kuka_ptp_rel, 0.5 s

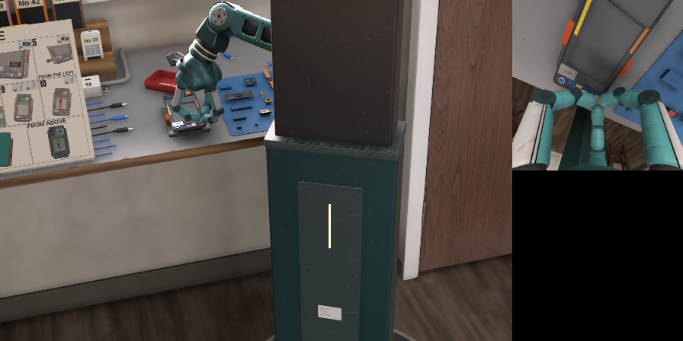R joints -71 1 97 30 -71 128, 147 349 33, 0 0 -100, 49 -87 0, 8, tips 0 -12 136, 10 6 137, -10 6 137. Torso joints 821. Base. Camera -1395 -237 979, 80 24 -55, 26 -96 -5

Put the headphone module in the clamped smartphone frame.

PTP_REL {A1 -0.04, A2 0.00, A3 -1.86, A4 0.32, A5 1.62, A6 -0.98}
GRIP(0.0)
